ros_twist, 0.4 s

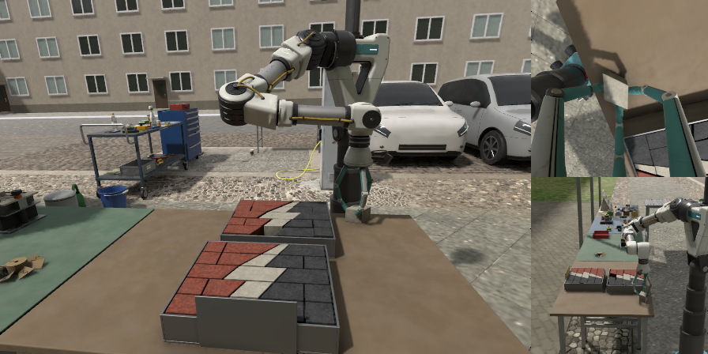R 288 -155 41, 0 0 -100, 34 -94 0, 42, tips 0 -38 199, 19 12 199, -20 11 199. Base. Camera 1026 -657 404, -92 26 -28, 28 96 -2

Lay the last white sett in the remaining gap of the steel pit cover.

twist: {linear: {x: -0.002, y: 0.000, z: 0.041}, angular: {x: 0.00, y: 0.00, z: 0.00}}
gripper: {position: 0.028}
thumb: {thumb_x: 0.000, thumb_y: 0.000, thumb_z: 0.000}
index: {index_x: 0.001, index_y: -0.003, index_z: 0.000}
middle: {middle_x: -0.001, middle_y: 0.003, middle_z: 0.000}
cmd_vel: {linear: {x: 0.000, y: 0.000}, angular: {z: 0.000}}
